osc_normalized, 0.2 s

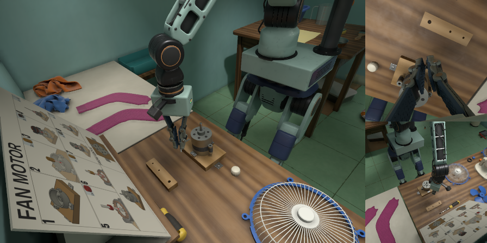R 534 3 892, 1 0 -100, 59 -81 0, 8. Base. Camera 789 385 1338, -46 -63 -63, -76 65 -10

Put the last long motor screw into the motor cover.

[-0.169, 0.093, 0.059, -0.004, -0.013, 0.396, 1.00, 0.000, 0.000, 0.000]
